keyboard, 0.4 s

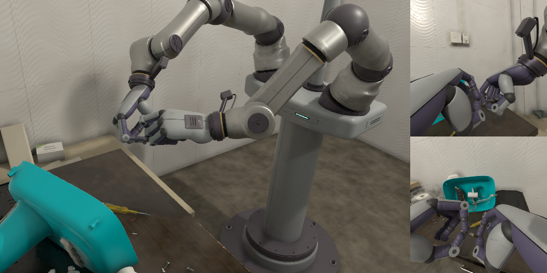R -111 481 797, 47 76 -44, -78 12 -62, 0, tips 17 42 113, 23 56 114, 5 32 79, -11 28 71. L -102 451 788, -66 66 35, 74 51 44, 0, tips 17 -40 113, 24 -59 115, 5 -32 85, -11 -28 76. Camera 1340, 3 49 87, 100 -5 0

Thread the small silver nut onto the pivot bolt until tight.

L> a1 k8 e10 j5
